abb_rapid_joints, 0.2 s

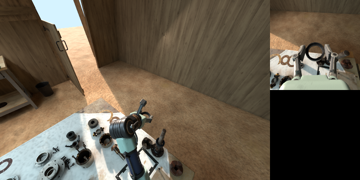R joints 28 31 106 -47 -99 -142, 394 -401 1080, 0 -82 -57, -100 0 1, 60. Torso joints 263. Base. Camera 247 -71 1556, 43 -64 -63, -83 -55 0
MoveAbsJ [28.0,30.7,105.9,-47.0,-98.7,-142.5], vmax, fine, tool0;
g_MoveTo 59.8;
Set_torso [262.5];
Set_base [0.0,0.0,0.0];

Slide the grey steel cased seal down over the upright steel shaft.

MoveAbsJ [27.9,30.7,105.9,-47.2,-98.7,-142.4], vmax, fine, tool0;
g_MoveTo 55.0;
Set_base [-28.0,22.8,-4.1];
